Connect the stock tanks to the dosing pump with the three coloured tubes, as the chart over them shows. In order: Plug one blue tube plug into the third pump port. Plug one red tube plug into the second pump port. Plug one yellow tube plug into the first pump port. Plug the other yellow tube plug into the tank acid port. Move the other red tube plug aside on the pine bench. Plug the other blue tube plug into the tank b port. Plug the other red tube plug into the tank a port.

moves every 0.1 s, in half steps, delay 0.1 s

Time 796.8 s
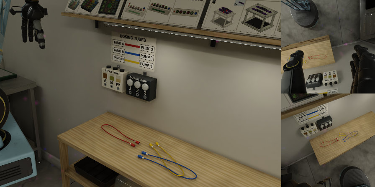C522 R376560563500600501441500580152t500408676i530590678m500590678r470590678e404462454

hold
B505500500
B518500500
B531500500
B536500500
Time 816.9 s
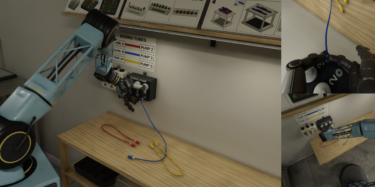C522 R510643596581558513442572539007t500482659i530595676m500512661r470595677e464533496

R505500505
R504500500
hold
hold
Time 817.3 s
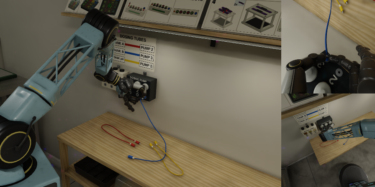C522 R510643596581558513442572539007t500482659i530595676m500512661r470595677e464533496

R502500498t500512492m500480487
Rt500504498m500493497
Rt500499500m500500501
Rm500501500
Rt500499500
R502500496t500498500m500502500
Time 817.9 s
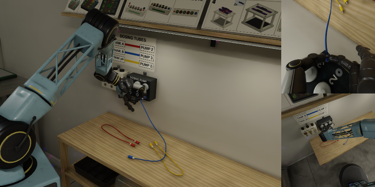C522 R510643596581558513442572539008t500481659i530595676m500512661r470595677e464533496

R500500496t500496500m500504500
R496500498t500494500i500510495m500510500r500510495
R487494494t500492500i500519489m500512499r500517491
R471486486t500494499i500520488m500509499r500523486
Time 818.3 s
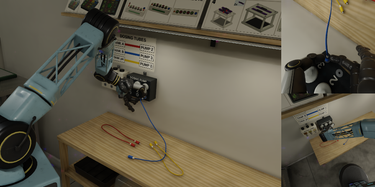C522 R510643595581558513442572539018t500477659i530599674m500518661r470599675e463532495

R456480468503500506500t500497499i500519487m500504499r500519487e495464475
R443482453508502513500i500513491r500510492e499450458
R439484436514504518500t500501500i500508494r500507494e499440443
R434488428517508522500i500504497r500505496e498438437
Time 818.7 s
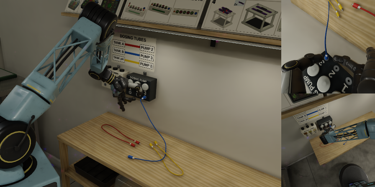C522 R500640588577562515438566543028t500473657i530622659m500524660r470620662e462522487

R446492429521522523500e496450449
R463496437524536519500i500501499r500502498e496470467
R478502451522544515500e498488486
R487504458521550511500r500502498e498498498
